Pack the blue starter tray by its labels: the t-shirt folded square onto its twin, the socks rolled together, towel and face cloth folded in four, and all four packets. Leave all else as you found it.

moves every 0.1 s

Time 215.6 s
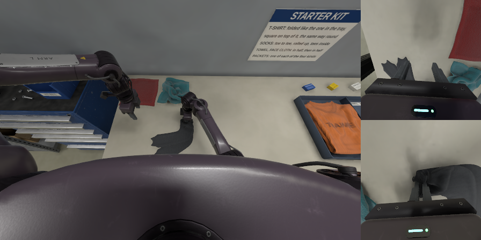C563 R507683343500600495495495400007e544619265 L438640332500600500505500600060e387537291 E500563

hold
hold
hold
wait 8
R502499496e500496501 L501495499e501497502
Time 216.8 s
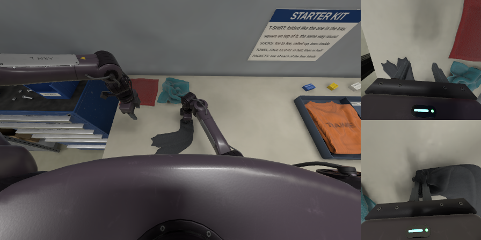C563 R507683343500600495495495400007e544619264 L438640332500600500505500600060e387537291 E500563

R502491496e500488501 L501487499e501489502
R501482498e500481502 L501479499e501481501
R500475499e499478502 L501474499e501478501
R500474498e499478502 L501475498e501479501
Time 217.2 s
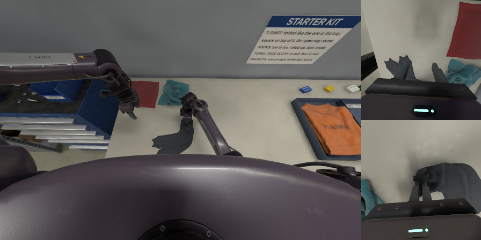C563 R507683342500600495495495400007e544620263 L438639332500600500505500600060e387537290 E500563

R501476498e500478503 L501477498e502479502
R501479499e500478503 L501479499e502480502
R501480500e500478503 L502480500e502480503
R501484499e501478504 L502484499e503482504
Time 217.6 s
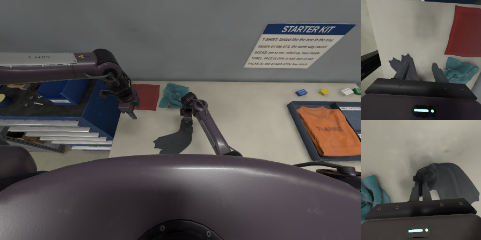C563 R507683342500600495495495400007e544619263 L438639332500600500505500600060e387536290 E500563

R501492499e501485504 L501491499e503489503
R501498499e501494503
Re500499503
L501499498
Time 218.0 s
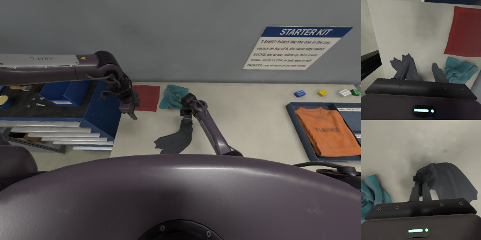C563 R507685342500600495495495400007e544619264 L438641332500600500505500600060e387537291 E500563

L501499498
hold
hold
hold
Re501498506
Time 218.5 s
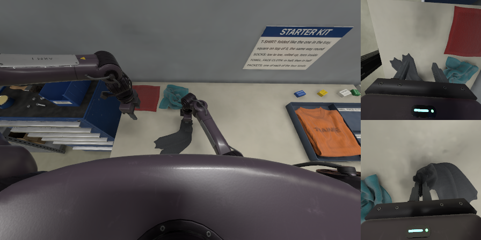C563 R507684342500600495495495400007e544619264 L438641332500600500505500600060e387537291 E500563

Re502497510
Re503496513
Re503495514
Re503494515
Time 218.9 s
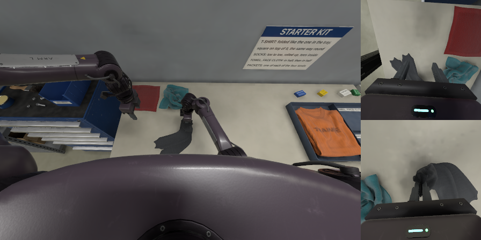C563 R507684342501600495495495400007e545618267 L438641332500600500505500600060e387537291 E500563

Re504493517
Re505493518
Re506492519
Re507490520
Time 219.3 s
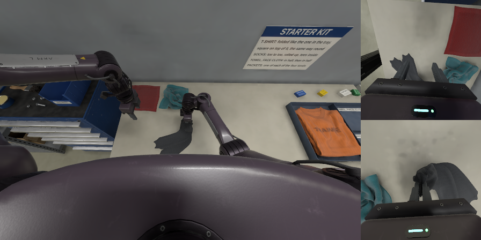C563 R507684342500600495495495400007e548615274 L438640332500600500505500600060e387537291 E500563

Re509489520
R501499499e510488521
Re513485526
R502498499500500500500e513485523
